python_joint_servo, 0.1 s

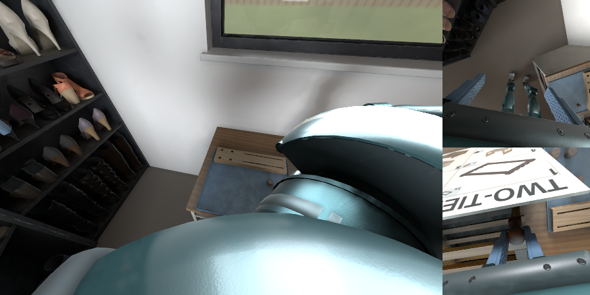R joints 76 132 -108 98 -84 61 -165, 60 -648 209, 0 0 -100, 79 62 0, 28. L joints 122 28 -108 73 117 -96 42, 526 170 496, 0 0 -100, 0 -100 0, 110. Torso joints 484. Base. Head -42 47. Camera 88 -52 672, 51 -46 -73, -67 -74 0
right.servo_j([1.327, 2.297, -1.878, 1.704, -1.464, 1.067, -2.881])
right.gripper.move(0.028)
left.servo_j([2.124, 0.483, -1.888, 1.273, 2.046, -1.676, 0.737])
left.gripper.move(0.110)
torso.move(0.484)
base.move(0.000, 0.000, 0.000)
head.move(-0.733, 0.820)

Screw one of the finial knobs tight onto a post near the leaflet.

right.servo_j([1.331, 2.293, -1.886, 1.698, -1.462, 1.063, -2.884])
right.gripper.move(0.000)
left.servo_j([2.124, 0.479, -1.888, 1.270, 2.047, -1.677, 0.738])
